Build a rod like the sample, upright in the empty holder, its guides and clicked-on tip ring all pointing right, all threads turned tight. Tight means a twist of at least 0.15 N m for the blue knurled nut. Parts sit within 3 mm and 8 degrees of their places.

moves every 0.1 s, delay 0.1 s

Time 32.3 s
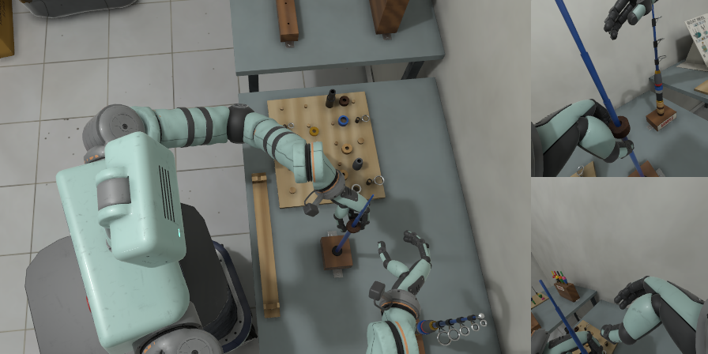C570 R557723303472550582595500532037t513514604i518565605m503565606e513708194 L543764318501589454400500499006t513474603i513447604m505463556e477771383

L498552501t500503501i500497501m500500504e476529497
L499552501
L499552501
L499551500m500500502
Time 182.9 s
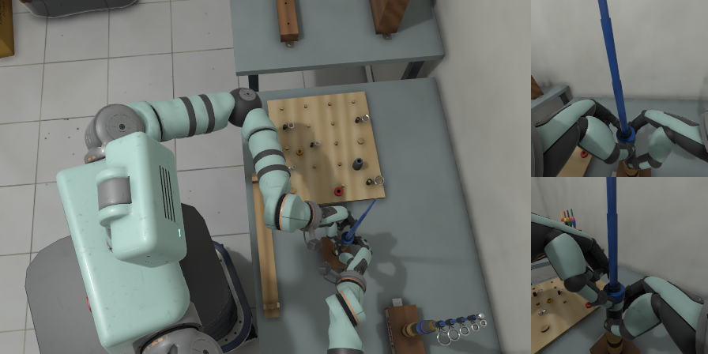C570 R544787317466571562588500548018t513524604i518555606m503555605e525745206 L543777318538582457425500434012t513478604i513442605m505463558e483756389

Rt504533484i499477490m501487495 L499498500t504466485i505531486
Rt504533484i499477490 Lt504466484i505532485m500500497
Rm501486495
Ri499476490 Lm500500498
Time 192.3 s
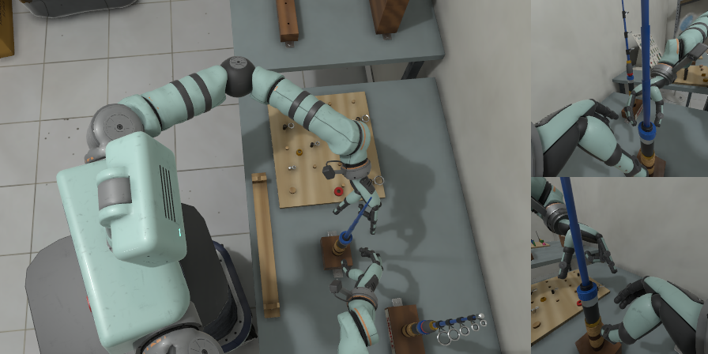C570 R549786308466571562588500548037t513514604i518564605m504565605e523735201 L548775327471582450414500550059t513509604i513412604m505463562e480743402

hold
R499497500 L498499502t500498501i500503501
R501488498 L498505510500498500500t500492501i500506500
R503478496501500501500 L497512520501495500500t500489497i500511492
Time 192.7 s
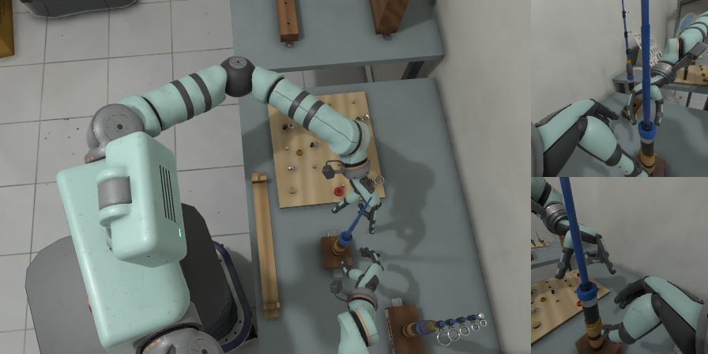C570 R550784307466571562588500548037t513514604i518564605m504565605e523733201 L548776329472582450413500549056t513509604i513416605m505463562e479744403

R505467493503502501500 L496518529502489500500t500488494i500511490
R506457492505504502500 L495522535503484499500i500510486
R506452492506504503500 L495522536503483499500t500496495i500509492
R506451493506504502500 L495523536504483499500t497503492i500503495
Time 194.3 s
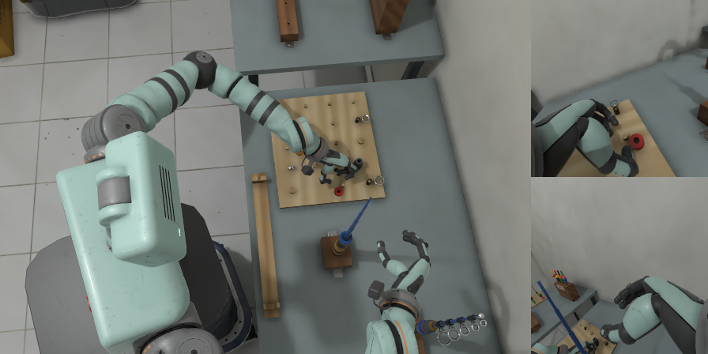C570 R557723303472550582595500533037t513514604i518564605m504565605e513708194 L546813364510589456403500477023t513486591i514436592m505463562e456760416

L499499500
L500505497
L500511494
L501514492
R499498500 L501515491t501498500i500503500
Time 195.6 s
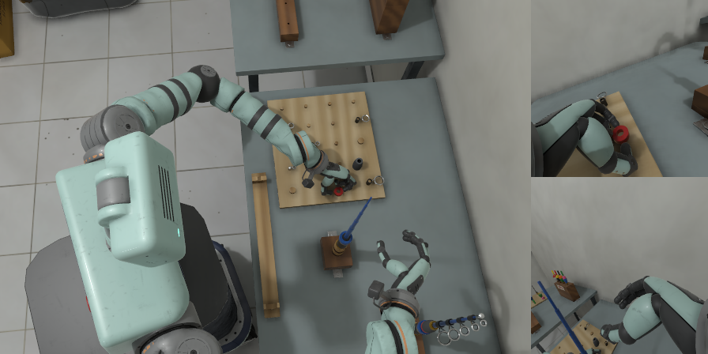C570 R557722303472550582595500533037t513514604i518564605m504565605e513708194 L547823359510589456403500477017t514482590i514442590m505463559e457767411

Lt500496500i500502500
Lt500497500i500502500m500500497
Lt500497500i500502500
Lt500497500i500503500m500500498
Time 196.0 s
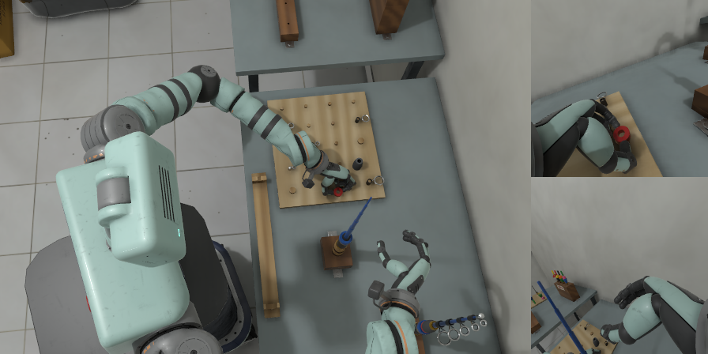C570 R557722303472550582595500533037t513514604i518564605m504565605e513708194 L547823359510589456403500477013t514479590i515444591m505463556e457767411

Lt500497500m500499498
Lt500496499i500503499
Li500504499
hold
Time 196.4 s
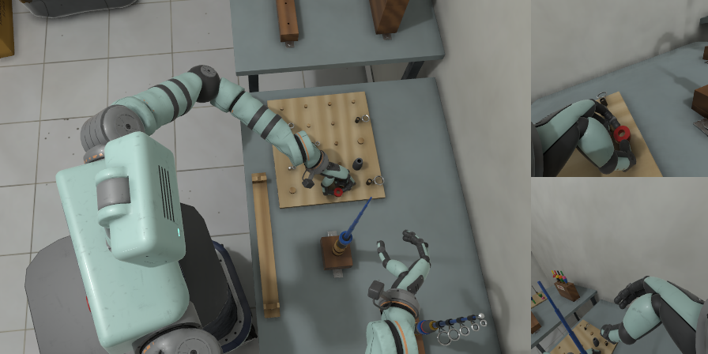C570 R557722303472550582595500533037t513514604i518564605m504565605e513708194 L547823359510589456403500477012t514478590i515445591m505462554e457767411

hold
hold
L499496500i501504499
L499492500
L500485500
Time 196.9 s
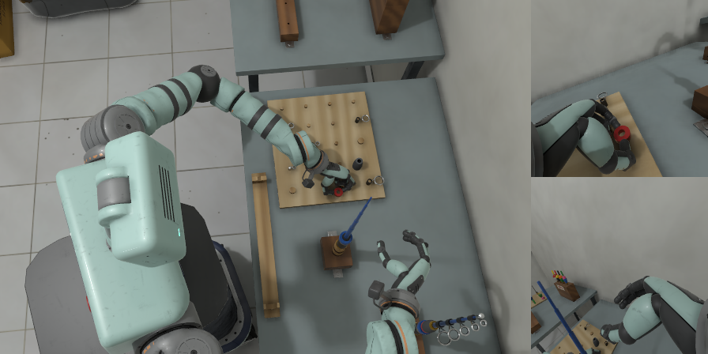C570 R557723303472550582595500533037t513514604i518564605m504565605e513708194 L547821359510589456403500477011t514478590i515445591m505462554e457766411

L499477499t500499500i500503499m500501501e504488505
L497467496m500501502e505483507
L497458492e506480507
L497453491m500500502e508479507
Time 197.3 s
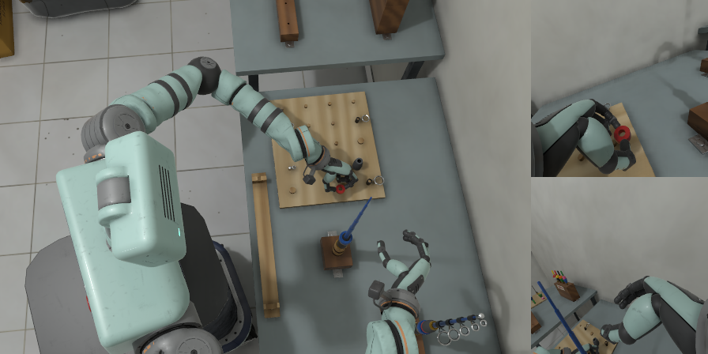C570 R557722303472550582595500533037t513514604i518564605m504565605e513708194 L547808357511589456403500477011t514478591i514445591m505463556e459759415

R499499500 L497450489500500500500e509477506
L497448489e511475504
L496447489t500498499e511472503
L496448489
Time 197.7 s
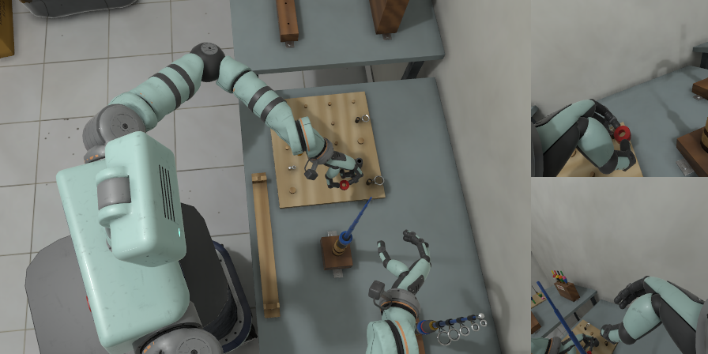C570 R557723303472550582595500533037t513514604i518564605m504565605e513708194 L546786353511589456403500477011t514478591i514445591m505463557e462748417

L497448488
L497449488500502500500
L497449488500503500500
L497448488500504500500
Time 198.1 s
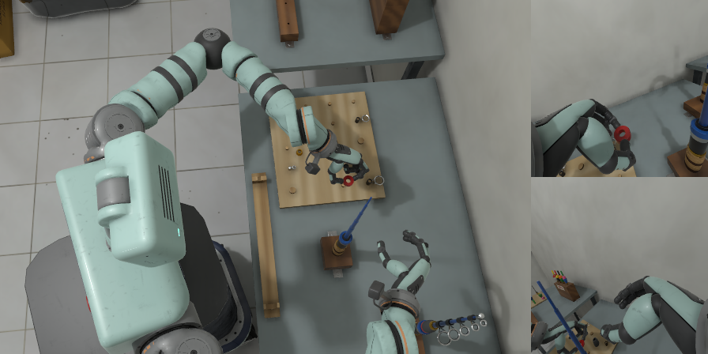C570 R557723303472550582595500533037t513514604i518564605m504565605e513708194 L545764347510589456402500479011t514478591i514445591m505463557e467735417

L496449487500504500500
L496449486499504500500
L497449486499504500500
L497449486500504500500
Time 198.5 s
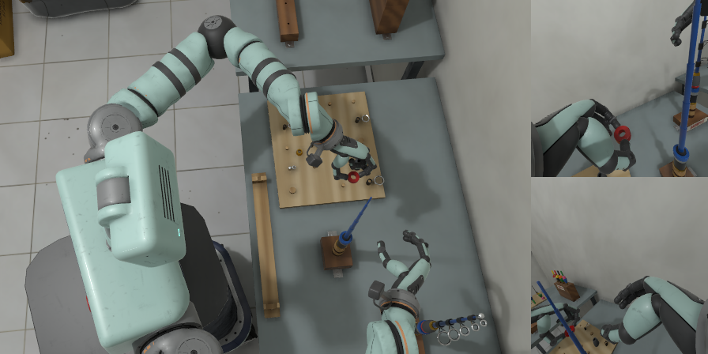C570 R557723303472550582595500533037t513514604i518564605m504565605e513708194 L544742341507589455401500485011t514478591i514445591m505463557e472722414

L497449486500504500500
L497449485500505500500
L497450485500505500500
L496450485500504500500
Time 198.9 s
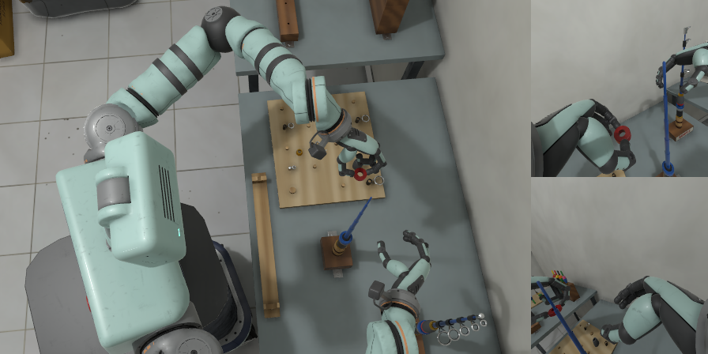C570 R557723303472550582595500533037t513514604i518564605m504565605e513708194 L543720334504589455400500492011t514478591i514445591m505463557e475708408

L496451483499504500500
L498458476499504500500
L499467469500504499500
L500483471
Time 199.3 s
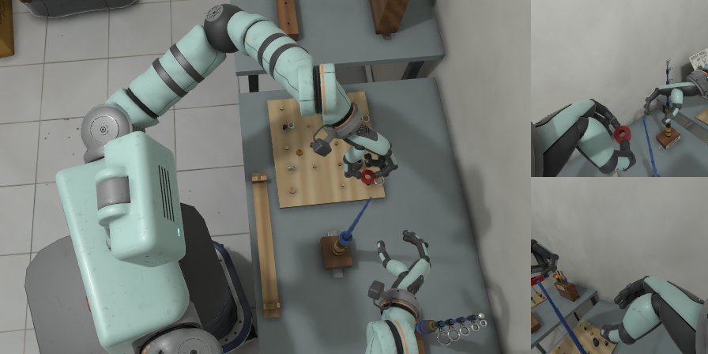C570 R557723303472550582595500533037t513514604i518564605m504565605e513708194 L543702324501589455400500498011t514478591i514445591m505463557e479696398

L500496477
L499500488
hold
hold
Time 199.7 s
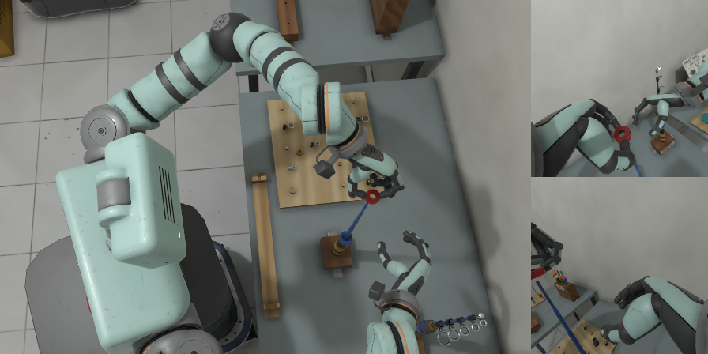C570 R557723303472550582595500533037t513514604i518564605m504565605e513708194 L543701317501589455400500498011t514478591i514445591m505463557e481694393

hold
L499508502
L499519502
L498532502
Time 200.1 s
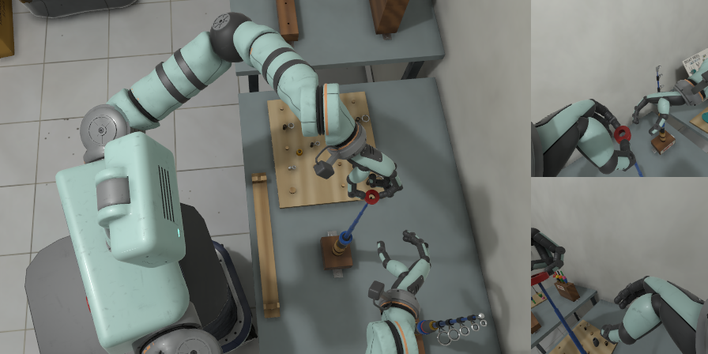C570 R557723303472550582595500533037t513514604i518564605m504565605e513708194 L543706318501589455400500498011t514478591i514445591m505463557e482697395

L498542502
L498548501
L499550500e505535507
L498551500
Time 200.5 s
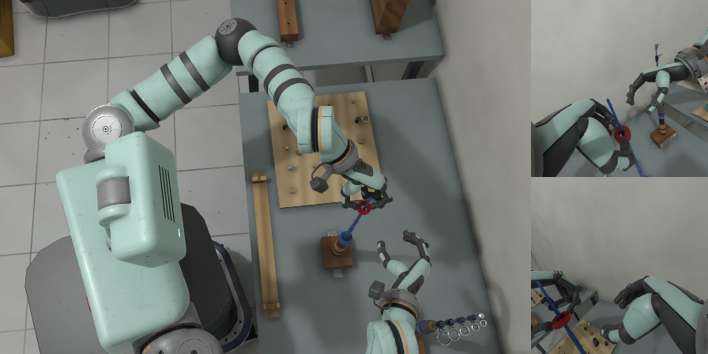C570 R557723303472550582595500533037t513514604i518564605m504565605e513708194 L543727318501589455400501498011t514478591i514445591m505463557e483710399

L498551500
L498551500
L498550501
L499551501
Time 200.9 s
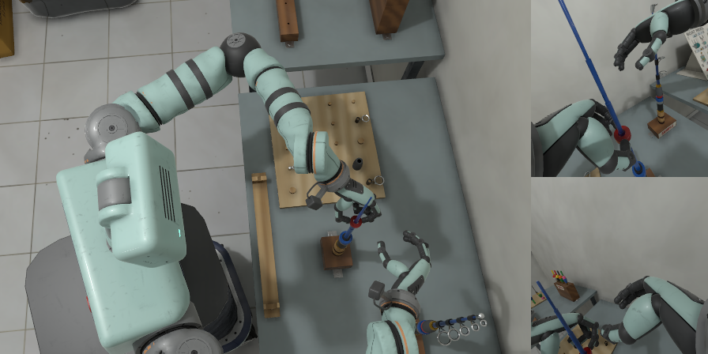C570 R557723303472550582595500533037t513514604i518564605m504565605e513708194 L543747318501589455400500498011t514478591i514445591m505463557e483721401

L499550500
L498545500
L498539501500500500500
L498527501
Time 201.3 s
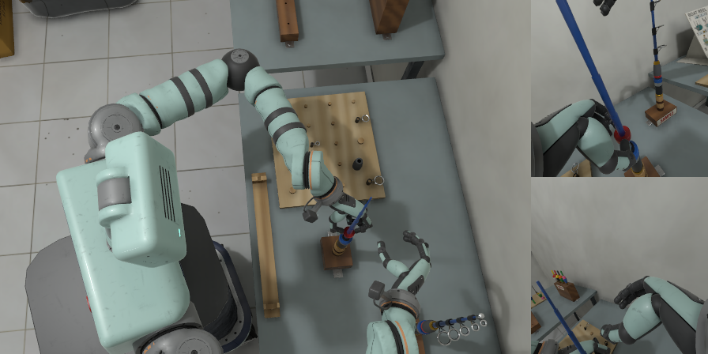C570 R557723303472550582595500533037t513514604i518564605m504565605e513708194 L543771318501589454400500498011t514478591i514445591m505463557e481739402

L499515501t499499499i500502499
L499505500t500499500i500501500
Lt500501500i500499500
Lt500502500i500499500
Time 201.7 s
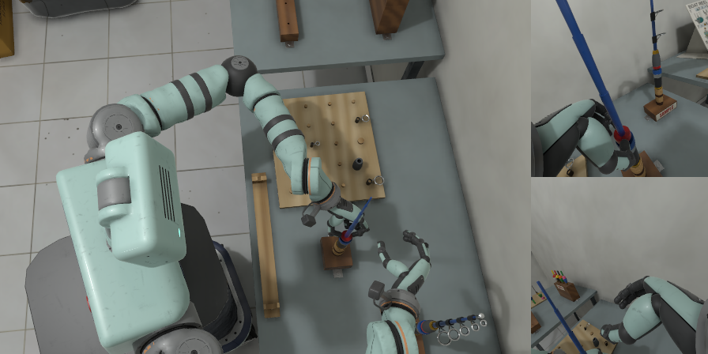C570 R557723303472550582595500533037t513514604i518564605m504565605e513708194 L543775318501589455400500498012t514478591i514444592m505463557e481742401

L499499501t500503500i500498500
Lt500503500i500497500
Lt499506500i499494500m500500501
Lt499504500m500500503
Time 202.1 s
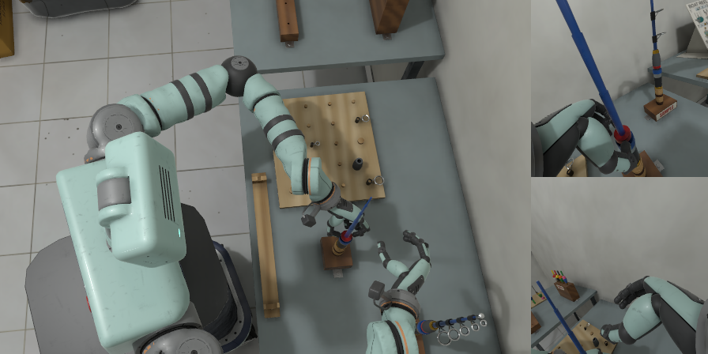C570 R557723303472550582595500533037t513514604i518564605m504565605e513708194 L543775318501589455400500498017t514482591i514441592m505463557e481742402

Lm500500504
Lm500500504
hold
hold
L499496512t500501500i500499500
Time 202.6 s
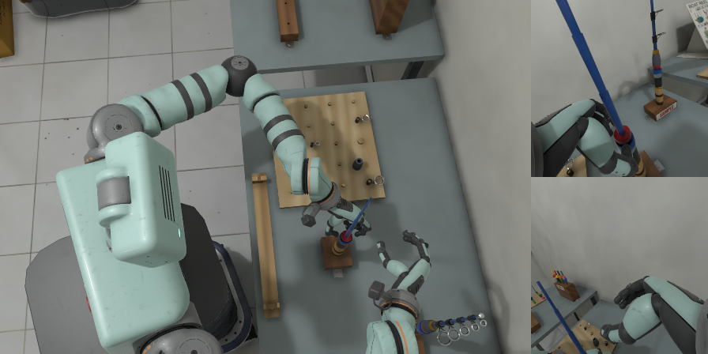C570 R557723303472550582595500533037t513514604i518564605m504565605e513708194 L543775318501589455400500498022t513485591i513437592m505463562e481742402

L499495526
L501499539500498500500
L504506547500495500500
L506512550499490500500
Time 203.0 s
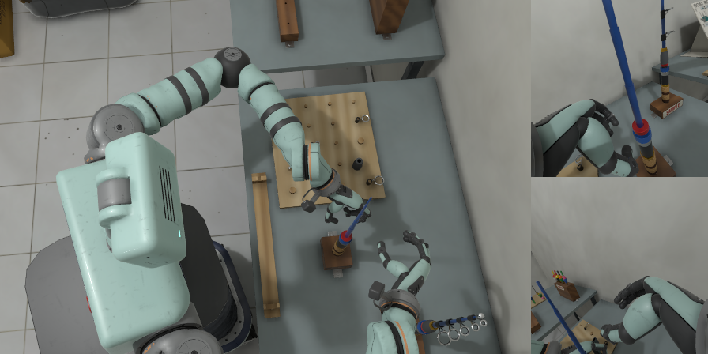C570 R557723303472550582595500533037t513514604i518564605m504565605e513708194 L544775331502589455400500496023t513485591i513436592m505463562e473741411

L507516549499485500500
L507518549500482500500
L507518549500482499500
L507518549500482499500
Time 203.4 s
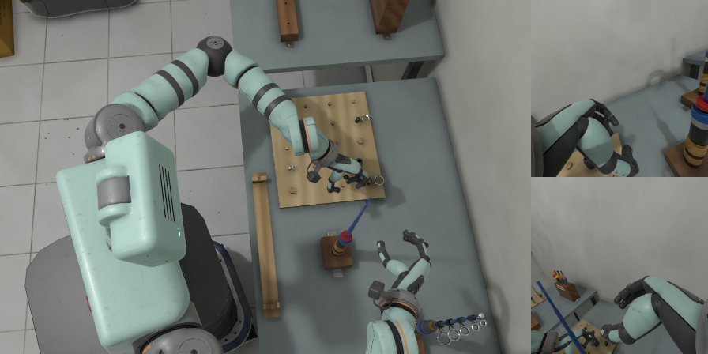C570 R557723303472550582595500533037t513514604i518564605m504565605e513708194 L547783352512588455404500473023t513486591i513436592m505463562e463746418

L507519549499482500500
L508519548499482500500
L508519545500482499500
L509524536500482499500
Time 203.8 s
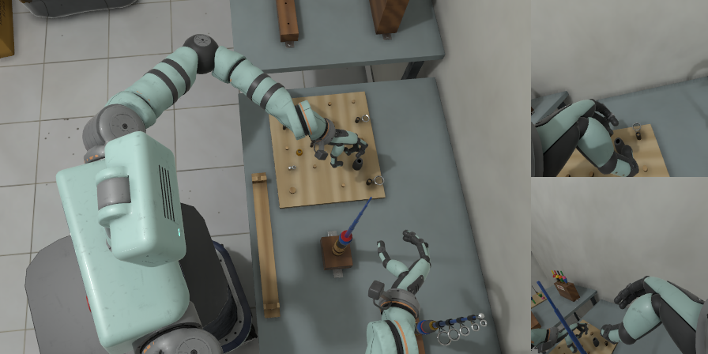C570 R557723303472550582595500533037t513514604i518564605m504565605e513708194 L551792374524588459414500449023t513486591i513436592m505463562e456750421

L510529525500483499500
L508527511500489499500
L506522500500494500500
L503512497
